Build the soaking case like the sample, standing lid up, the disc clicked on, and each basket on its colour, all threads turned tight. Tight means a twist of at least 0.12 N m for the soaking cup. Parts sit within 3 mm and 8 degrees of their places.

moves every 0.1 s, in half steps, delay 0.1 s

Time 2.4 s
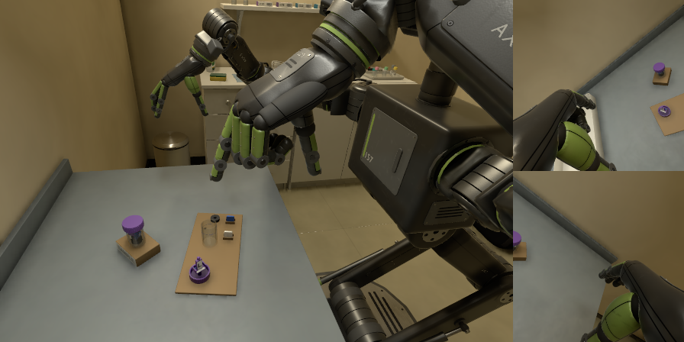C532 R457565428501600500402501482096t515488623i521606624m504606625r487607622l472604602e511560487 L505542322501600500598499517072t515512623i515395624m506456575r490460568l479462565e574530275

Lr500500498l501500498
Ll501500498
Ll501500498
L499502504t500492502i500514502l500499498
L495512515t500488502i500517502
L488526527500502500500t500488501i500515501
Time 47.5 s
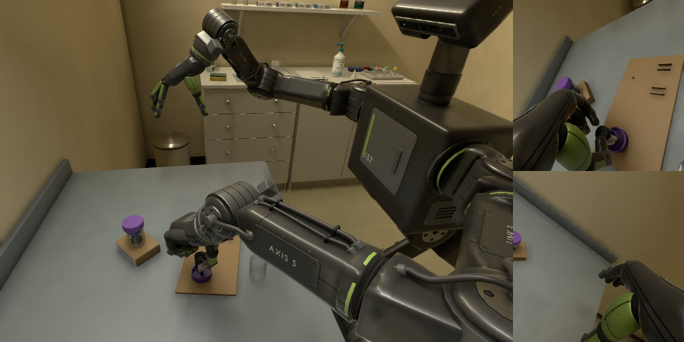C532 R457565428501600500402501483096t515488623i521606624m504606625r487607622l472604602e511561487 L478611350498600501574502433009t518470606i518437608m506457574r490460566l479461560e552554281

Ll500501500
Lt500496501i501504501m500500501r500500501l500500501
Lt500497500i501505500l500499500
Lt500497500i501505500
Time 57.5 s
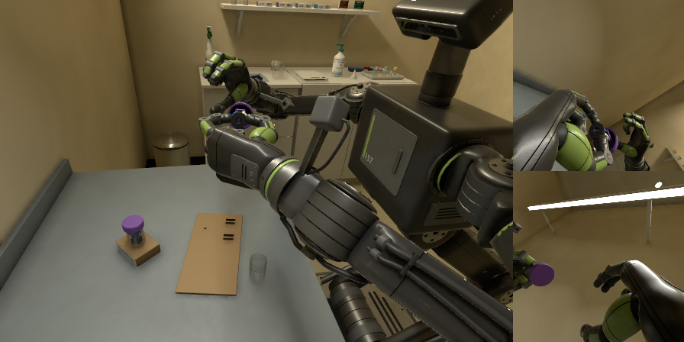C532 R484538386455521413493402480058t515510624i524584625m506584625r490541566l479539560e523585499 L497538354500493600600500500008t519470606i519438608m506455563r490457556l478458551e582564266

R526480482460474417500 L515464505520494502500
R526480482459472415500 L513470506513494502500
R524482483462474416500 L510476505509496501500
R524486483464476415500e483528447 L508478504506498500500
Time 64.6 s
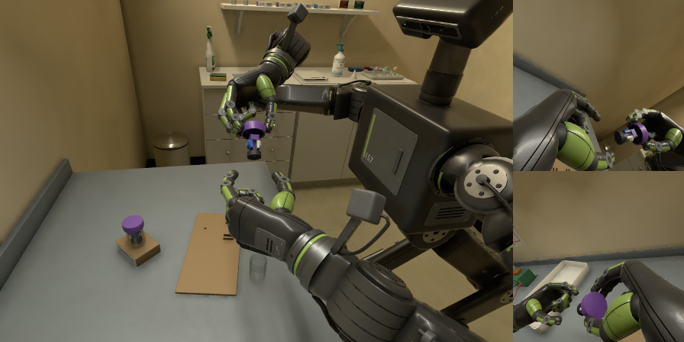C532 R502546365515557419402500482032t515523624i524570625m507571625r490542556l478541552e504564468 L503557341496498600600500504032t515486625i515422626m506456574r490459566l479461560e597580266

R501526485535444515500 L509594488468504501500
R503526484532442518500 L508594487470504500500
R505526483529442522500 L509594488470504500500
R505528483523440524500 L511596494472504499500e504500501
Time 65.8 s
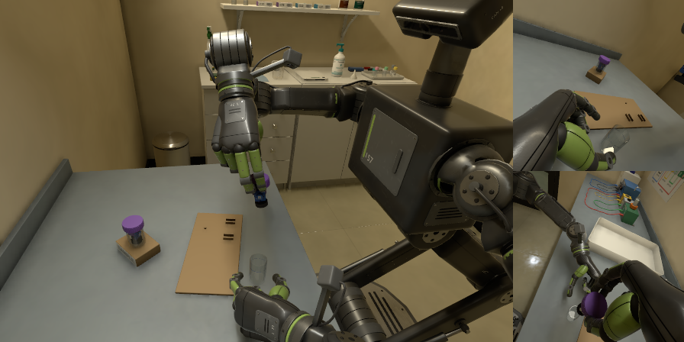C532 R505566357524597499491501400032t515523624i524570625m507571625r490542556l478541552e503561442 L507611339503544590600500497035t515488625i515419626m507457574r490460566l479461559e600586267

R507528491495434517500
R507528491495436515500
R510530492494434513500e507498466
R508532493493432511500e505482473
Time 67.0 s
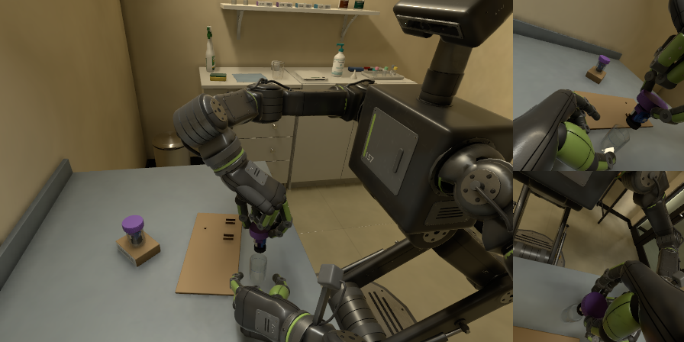C532 R507589351498600499597501475033t515522624i523570625m506570625r490543556l478542551e508554420 L507611339503545589600500497035t515488625i515419626m507457574r490460566l479461559e600585267

R503500501500496500500
hold
R501498504
Lt500499500i500501500
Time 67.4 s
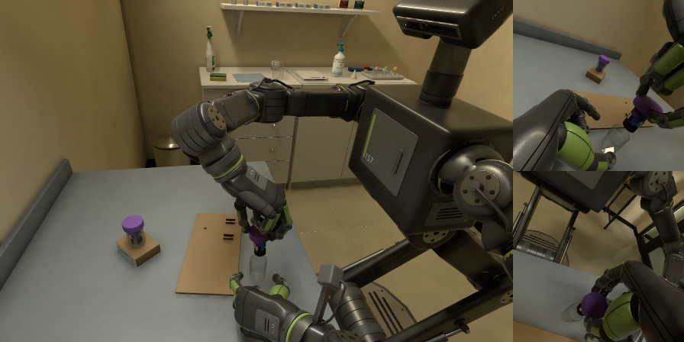C532 R507591350499600498599501484033t515522624i523570625m506570625r490543555l478542551e509553419 L507611339503545589600500497035t515488625i515419626m507457574r490460566l479461559e600586267

R503502501506500504500e506488487 L502500506t500494500i500506500m500500499
R504506499510500509500e510476480 L501502508t500499500i500501500m499500500
R505508496507500508500 L501502508t500499500
R503508497503500503500 L501502510t500501500i500498500m500500501
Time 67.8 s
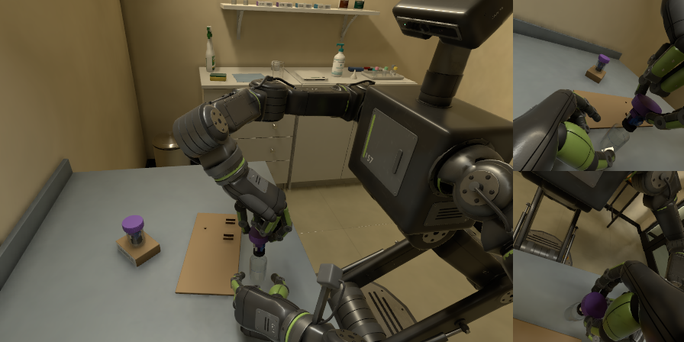C532 R507592350496600502599505484033t515522624i523570625m506570625r490543555l478542551e510551417 L507612340503545589600500497030t515484625i515422626m506457574r490460566l479461559e600586267

R502510499 L501502510
R502510499 L501502510
R503508501 L501502510
R503508501 L501502510
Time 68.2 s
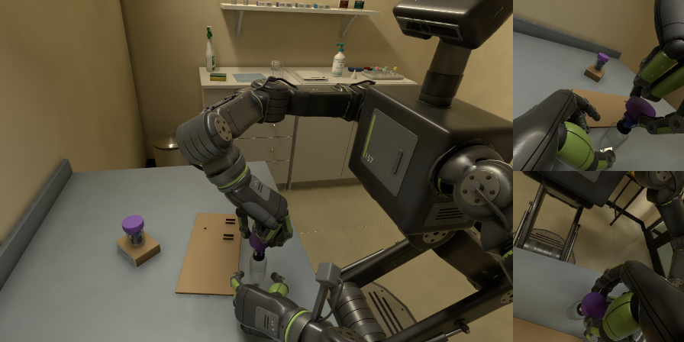C532 R507594349494600504598506484033t515522624i523570625m506570625r490543555l478542551e511552416 L507613341503545589600500497032t515485625i515421626m506457574r490460566l479461559e599587267

R501508502t501527492i499486496m500486495 L502502512
R501506504 L502504512
R503506503 L502504512
R503506501 L502504512
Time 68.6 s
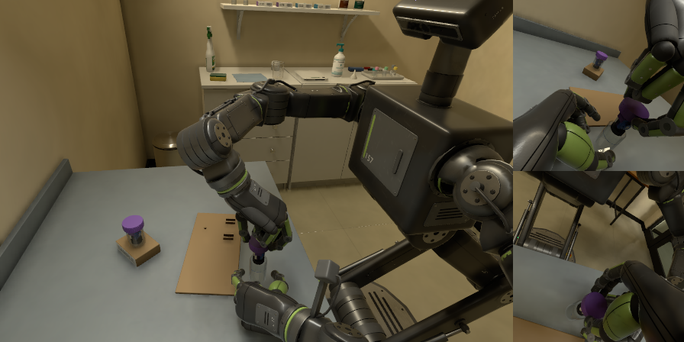C532 R507596349494600504598506484032t515522624i524569625m507570625r490543555l478542551e510553416 L507614343503545589600500497032t515485625i515421626m506457574r490460566l479461559e599588268

R501506502 L502502512
R501506502 L502502512
R501508504 L502504512
R503508503 L502504512
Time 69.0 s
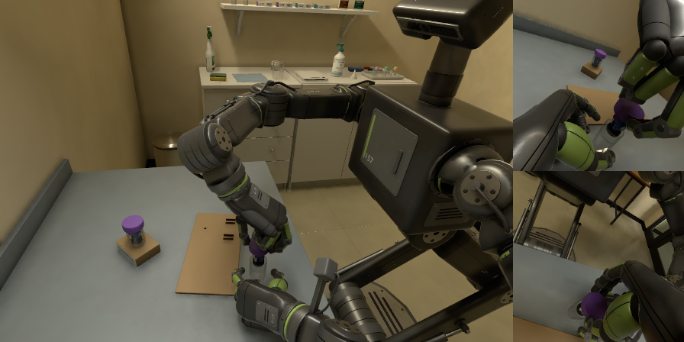C532 R507598349494600504598506484032t514522624i524569625m507570625r490543555l478542551e510554416 L507615345503545589600500497032t515485625i515421626m506457574r490460566l479461559e598589268

R503508501 L501502510
R501508502 L501500510
R501508502 L501500508
R501510504 L501500508
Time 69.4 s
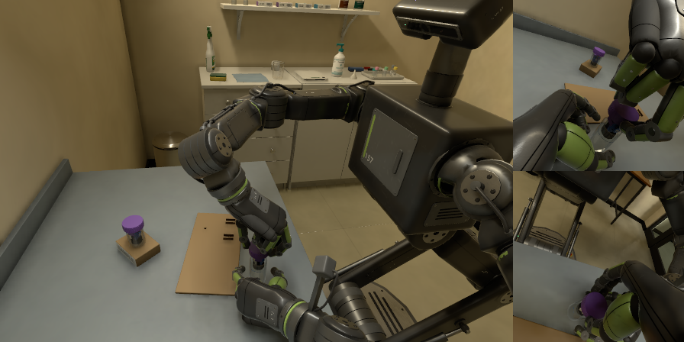C532 R507600349494600504598506484032t514522624i524569625m507570625r490543555l478542551e510555416 L507616347503545589600500497032t515485625i515421626m506457574r490460566l479461559e598590268

R503510503 L501500508
R503508503 L501500508
R501508502 L502500506
R501510502
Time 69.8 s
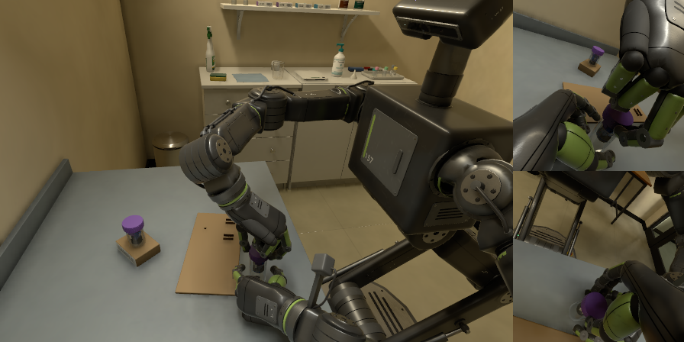C532 R507603349494600504598506484032t514522624i524569625m507570625r490543555l478542551e510557417 L507617348503545589600500497032t515485625i515421626m506457574r490460566l479461559e597590269

R501510502t503527492m499486495
R501508502
R501508502
R503508503
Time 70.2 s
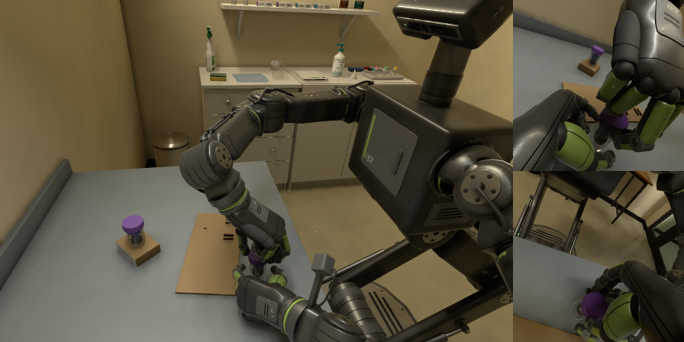C532 R507605349494600504598506484032t515522624i524569625m507570625r490543555l478542551e510558417 L508617348503545589600500497032t515485625i515421626m506457574r490460566l479461559e597590269

R503506503
hold
hold
Lt500495500i500505500
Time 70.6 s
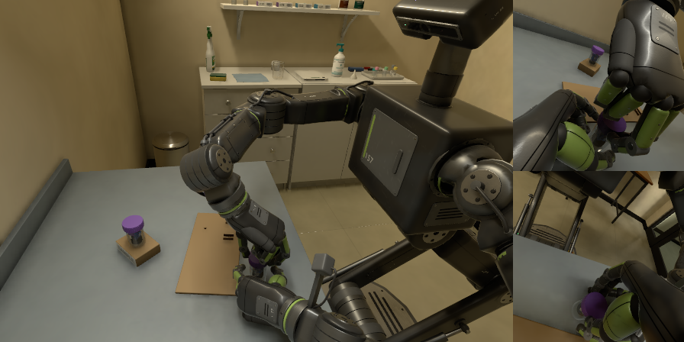C532 R507607349494600504598506484032t515522624i524569625m507570625r490543555l478542551e510559417 L508617348503545589600500497032t515485625i515421626m506457574r490460566l479461559e597590269

Lt500488500i500512500
Lt500488500i500513500
Lt500489500i500512500
Lt500497499i500505499m500500499
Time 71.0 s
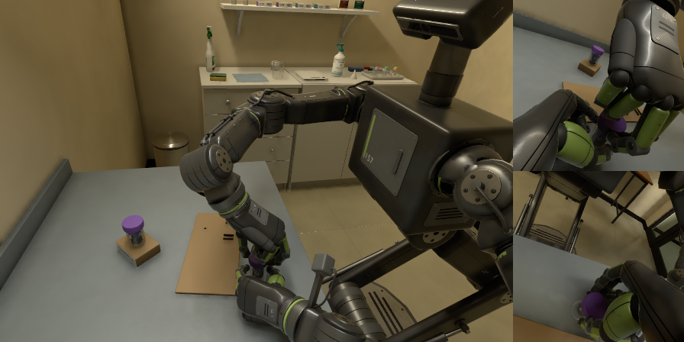C532 R507607349494600504598506484032t515522624i524569625m507570625r490543555l478542551e510559417 L507617348503545589600500497018t515476625i515430626m506457574r490460566l479461559e597590269

Lt501489497i502513496m500500497r500499498l500500498
Lt502480493i503521492r500500497
Lt502479493i503522492m500500497r500500497l500500497
Lt502476493i504524492m500500497r500500497
Rt504527492 L501498502t502477493i504523493m500500497r500500497l501500498
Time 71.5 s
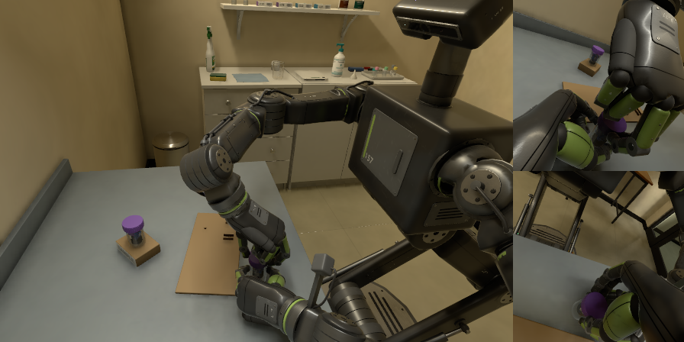C532 R507607349494600504598506484032t515522624i524569625m507570625r490543555l478542551e510559417 L507617348503545589600500497017t515475624i515432625m506456571r490460563l479461557e597590269

L501500502m500500497r500500497l501499498
Lm500500497r500500497l500499498
L501500502
Lm500500497r499499498l500500498
hold
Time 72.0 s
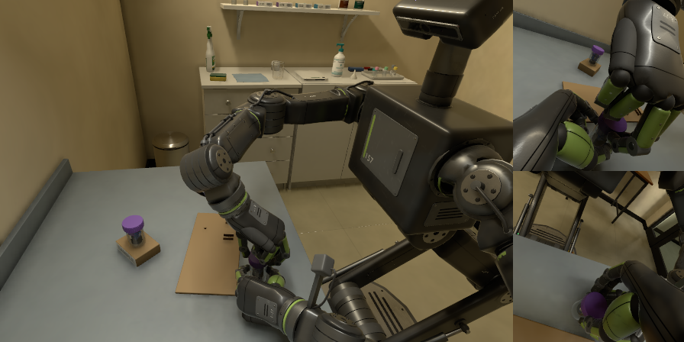C532 R507607349494600504598506484032t516522624i524569625m507570625r490543555l478542551e510559417 L507617348503545589600500497017t515475624i516432625m507456567r491460559l479460554e597590269

R501498502500504500500
R501498502499524503500 Lm500499498r500499498l500499499
R501500502495550504500
R501500502493574505500
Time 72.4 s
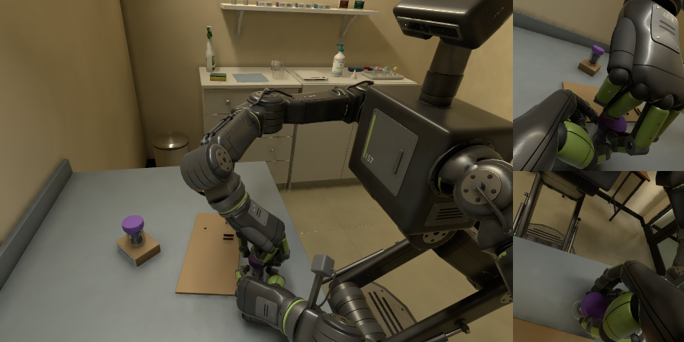C532 R507607349494600504597507476032t515522624i524569625m507570625r490543555l478542551e509559419 L507617348503545589600500497017t515475624i516431625m507456564r490459557l479459552e597591269

R499500503493588505500 Li503524492r500498499l500499499
R501498502492576503500
R501496502494550502500
R503496501496536501500
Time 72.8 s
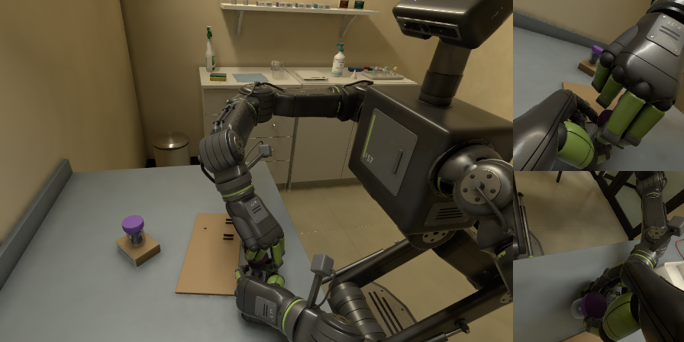C532 R507607350494600504569507428033t516522624i524570625m507571625r490543555l478542551e504559436 L507617348503545589600500497017t515475624i516431625m507455563r490457556l478458551e597591269

R503498501496532501500
R501498502496532501500
R501498502496530501500
R501500502497534503500
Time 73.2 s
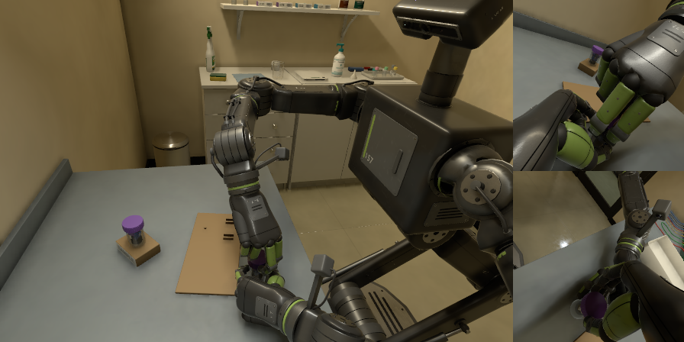C532 R507608350494600503549506413033t516522624i524570625m507571625r490543555l478542551e503557442 L507617348503545589600500497017t515475624i515431625m507455563r490457556l478458551e597591269

R499500503497558503500
R499500503495582504500
R499500503494590506500
R501500502491596505500t501528491
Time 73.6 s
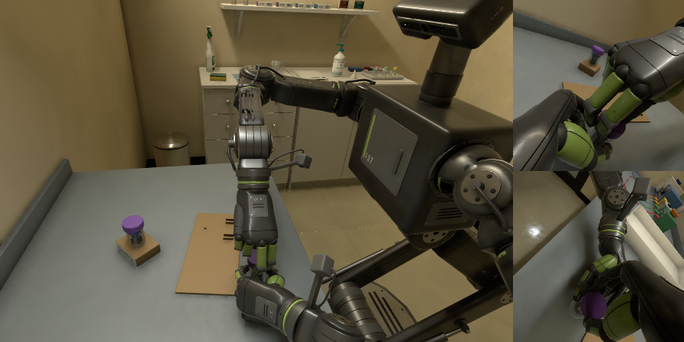C532 R507608350494600504509505401034t516522624i524570625m507571626r490543555l478542551e503549446 L507617348503545589600500497017t515475624i515431625m507455563r490457556l478458551e597591269

R500500500491598503500
R500498500489602504500
R499498498491600503500
R499498498491598505500
